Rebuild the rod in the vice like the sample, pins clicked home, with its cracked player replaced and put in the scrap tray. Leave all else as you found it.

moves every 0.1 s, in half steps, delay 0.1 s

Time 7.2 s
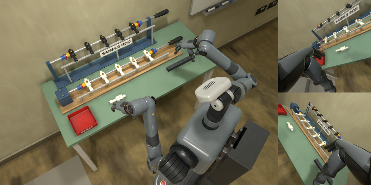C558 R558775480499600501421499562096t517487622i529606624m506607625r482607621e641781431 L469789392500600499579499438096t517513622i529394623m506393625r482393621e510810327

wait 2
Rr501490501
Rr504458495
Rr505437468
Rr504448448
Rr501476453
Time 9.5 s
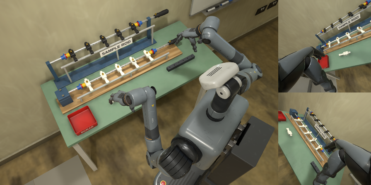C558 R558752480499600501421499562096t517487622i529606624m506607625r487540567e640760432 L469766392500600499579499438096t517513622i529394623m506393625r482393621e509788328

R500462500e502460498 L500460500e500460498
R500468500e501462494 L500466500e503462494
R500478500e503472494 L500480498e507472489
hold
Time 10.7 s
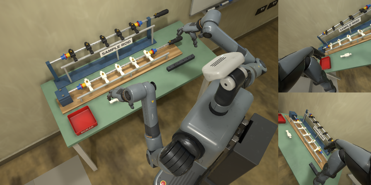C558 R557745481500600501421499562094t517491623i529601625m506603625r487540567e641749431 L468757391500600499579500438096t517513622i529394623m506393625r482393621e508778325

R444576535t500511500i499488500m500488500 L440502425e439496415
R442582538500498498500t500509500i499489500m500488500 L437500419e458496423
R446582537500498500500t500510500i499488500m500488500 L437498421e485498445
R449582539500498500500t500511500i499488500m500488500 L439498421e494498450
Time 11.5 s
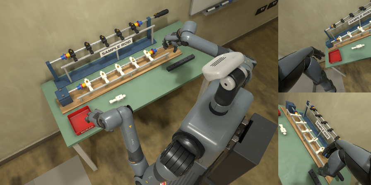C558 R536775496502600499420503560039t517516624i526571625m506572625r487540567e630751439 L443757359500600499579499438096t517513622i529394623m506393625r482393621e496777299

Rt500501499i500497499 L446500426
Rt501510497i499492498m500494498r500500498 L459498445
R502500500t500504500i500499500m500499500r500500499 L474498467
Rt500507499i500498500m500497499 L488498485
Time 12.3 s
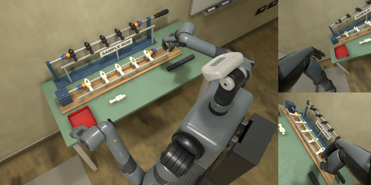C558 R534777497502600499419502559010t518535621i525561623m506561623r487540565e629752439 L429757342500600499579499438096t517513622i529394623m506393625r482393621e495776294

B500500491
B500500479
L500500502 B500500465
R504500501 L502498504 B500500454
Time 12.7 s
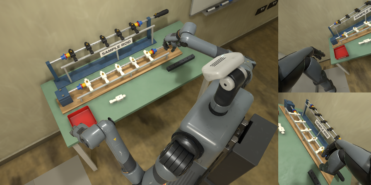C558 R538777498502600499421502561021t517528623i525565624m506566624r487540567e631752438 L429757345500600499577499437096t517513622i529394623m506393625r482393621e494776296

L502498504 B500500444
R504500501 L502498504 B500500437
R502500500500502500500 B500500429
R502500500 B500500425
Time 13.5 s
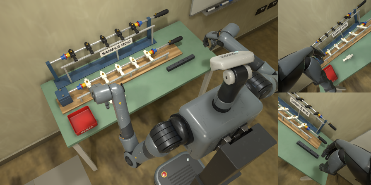C558 R603777499501600499451502587021t517528623i525565624m506566624r487540567e666752408 L444757400500600499547499412096t517513622i529394623m506393625r482393621e484776329

B500500432
B500500438
B500500448
R498500500 B500500459
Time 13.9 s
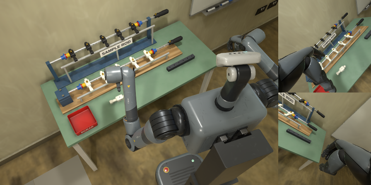C558 R636777490501600498470502595021t517528623i525565624m506566624r487540567e679752387 L460757425499600499528499404096t517513622i529394623m506393625r482393621e485776348

L498500498 B500500471
R496498501 B500500483
R494498501500498500500 L496502497 B501500496
B509500510
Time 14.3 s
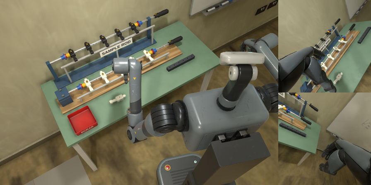C558 R650777483501600498479502598021t517528623i525565624m506566624r487540567e683752377 L469757436499600499519499402096t517513622i529394623m506393625r482393621e486776356

B521500526
R497502506 L497502506 B534501542
R494506515 L494506513 B544502555
R492504513 B553503565
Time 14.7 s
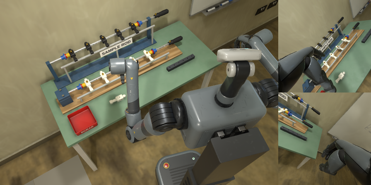C558 R639776494500600499472501596021t517528623i525565624m506566624r487540567e678752392 L461756435499600500525500403096t517513622i529394623m506393625r482393621e484776358

L492504503 B559504570
R494500501 B560504571
B560504569
B556504564
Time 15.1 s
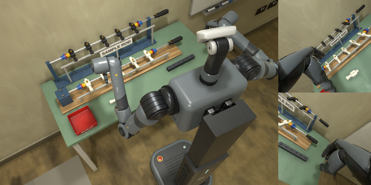C558 R598777529501600498453502588021t517528623i525565624m506566624r487540567e658752436 L436757435500600499544499410096t517513622i529394623m506393625r482393621e474776363

B549503557
B539502544
R505496493 L503498496 B527501529
B514501515
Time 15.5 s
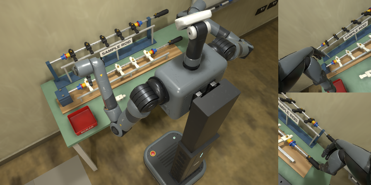C558 R557778552502600498438502579021t517528623i525565624m506566624r487540567e633752470 L414758430500600499559499419096t517513622i529394623m506393625r482393621e465776365

R513494492 L509494495
hold
R506498497
L500500502
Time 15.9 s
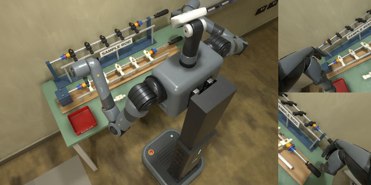C558 R552777553502600499437502577021t517528623i525565624m506566624r487540567e629752475 L412757429500600499561499421096t517513622i529394623m506393625r482393621e463776366

hold
hold
hold
hold
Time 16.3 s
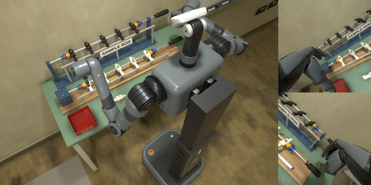C558 R552777554502600499437502577021t517528623i525565624m506566624r487540567e629752474 L411757429500600499561499421096t517513622i529394623m506393625r482393621e464776366

hold
B500500500
R496492501t500502500
R496488501t501507499i500497499m500497499r500500499
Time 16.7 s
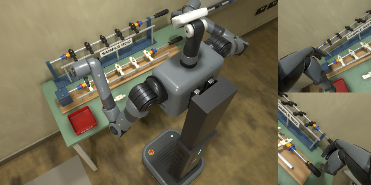C558 R552777553501600499436502577021t517528623i525565624m506566624r487540567e629752474 L412757429500600499561499421096t517513622i529394623m506393625r482393621e464776366

R494506501t500502500i500499500m500499500r500500501
R492532501t501506498i500497499m500497499r500500499
R486562502500498500500t500499500i500501500m500501500r500500501
R480584503t500504500i500499500m500498500r500500499
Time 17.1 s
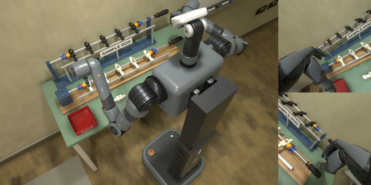C558 R550779554501600499436502577015t517532623i525564624m506564624r487540567e628753475 L412757429500600499561499421096t517513622i529394623m506393625r482393621e464776366

R476594503500498500500t500506499i500498500m500497499r500500497
R476596503t501508498i500497499m500496499
R478594503502498502500t500494501i500501501m500502501r500500501
R480588503502498502500
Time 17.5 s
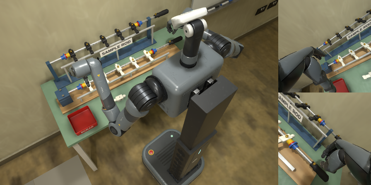C558 R546798555502600498435503576007t517538622i525562624m506561623r487540564e624758473 L412757429500600499561499421096t517513622i529394623m506393625r482393621e464776366

R484570502
R488548502
R494524501
hold
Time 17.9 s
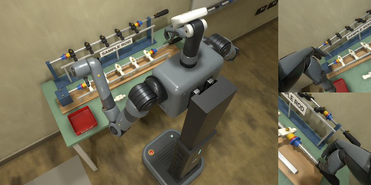C558 R542813556501600499435502576018t517530623i525564625m506564625r487540566e619763472 L412757429500600499561499421096t517513622i529394623m506393625r482393621e464776366

hold
hold
R500500500
hold
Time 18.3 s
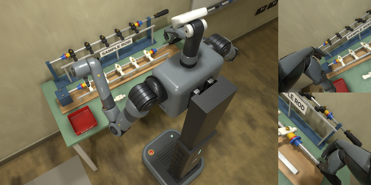C558 R542814555501600499435501576018t517529623i525564625m506564625r487540566e619763471 L412757429500600499561499421096t517513622i529394623m506393625r482393621e464776366

hold
R500500500500498500500
hold
hold
R509510505
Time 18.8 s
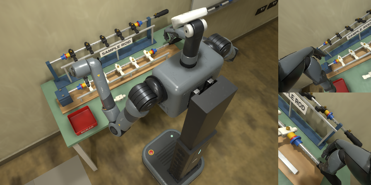C558 R542814555501600499434501575018t517529623i525564625m506564625r487540566e619763472 L412757429500600499561499421096t517513622i529394623m506393625r482393621e464776366

R516520512
R513524510
R504520503t500503500i500496500m500497500
R502514500t500505500i499494500m500495500
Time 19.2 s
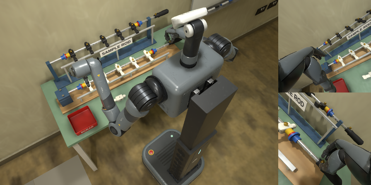C558 R544818557501600499434501575018t517529623i525564625m506564625r487540566e619763472 L412757429500600499561499421096t517513622i529394623m506393625r482393621e464776366

R500506500i499494500m500495500
Rt500504500i499494500m500495500
Rt500504500i499494500m500495500
Rt500499500i499493499m500495500
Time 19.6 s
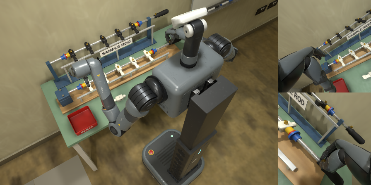C558 R544820557501600499434501575007t517534624i524557625m506558625r487540566e618764471 L412757429500600499561499421096t517513622i529394623m506393625r482393621e464776366

Ri500498499m500497500
Rt501512496i499492497m500495497r500500499
Rt503525491i499488495m500491495r500500497
Rt504533485i499483493m500487492
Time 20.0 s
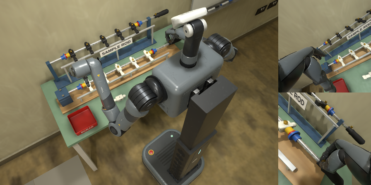C558 R544820557501600499434501575004t517534623i524554625m506555624r487540566e618764471 L412757429500600499561499421096t517513622i529394623m506393625r482393621e464776366

Rr500500497
Ri499482492m500486492r500500497
Rt503529486
Rr500500497
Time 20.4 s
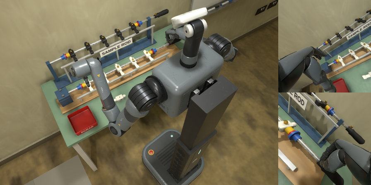C558 R544820557501600499434501575001t517537623i524555625m506555624r487540562e618764471 L412757429500600499561499421096t517513622i529394623m506393625r482393621e464776366

R500492500
R500484500r500500497
R500476500
R500470500
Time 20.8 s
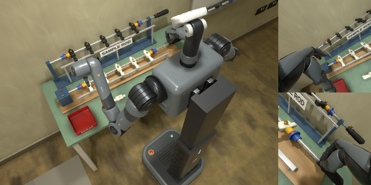C558 R544819557501600499434502575001t517537623i524554625m506555624r487540559e618764471 L412757429500600499561499421096t517513622i529394623m506393625r482393621e464776366

R500476500r500501499
hold
R502498498500500500500
Rr500501499
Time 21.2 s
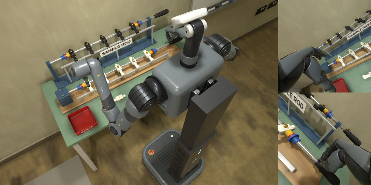C558 R544815557501600500434501575001t516537623i524554625m506556624r487541558e619763472 L412757428500600499561500421096t517513622i529394623m506393625r482393621e464776366

R500502500t504526489i499484493m500487493
R500488498t503520493i499488495m500490495r500501499
R501476494500502500500t503516495i499490496m500491496r500501499
R509480479t503514495i499491496m500492496
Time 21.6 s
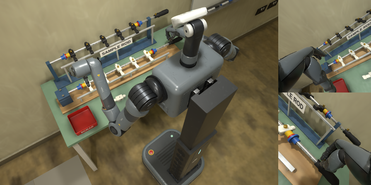C558 R544814557501600500434501575002t516537623i524554625m506556624r486542557e620762472 L412757429500600499561499421096t517513622i529394623m506393625r482393621e464776366

R519494459500504500500t503514495i499492497m500493496
R528516436500506500500t502513496m500493497
R534532417500506502500
R537540409502508502500m500493497
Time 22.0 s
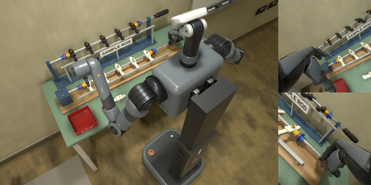C558 R549814547501600500437501578003t517536623i524554625m506556624r486543556e625763465 L412757429500600499561499421096t517513622i529394623m506393625r482393621e464776366

R537544409502508502500t502514495
R535546415500506500500
R532544421500506500500
R523538445
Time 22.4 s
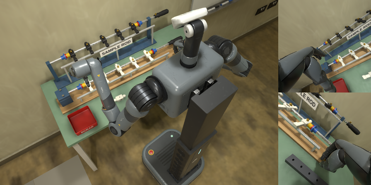C558 R557824528500600501441499581003t517536623i524554625m506556625r486543556e632764445 L412757429500600499561499421096t517513622i529394623m506393625r482393621e464776366

R514530466500502500500t502513496
R506518483
hold
hold
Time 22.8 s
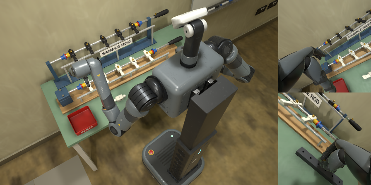C558 R559829521500600501442499582003t517536623i524554625m506556625r486543556e633765435 L412757429500600499561499421096t517513622i529394623m506393625r482393621e464776366

hold
hold
R500502500
R500506500
R500510500500502500500
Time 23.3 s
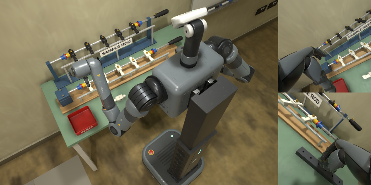C558 R559829521500600501442499582003t517536623i524554625m506556625r486543556e633765435 L412757429500600499561499421096t517513622i529394623m506393625r482393621e464776366

R500512502
R498512500
R500512500
R500510500
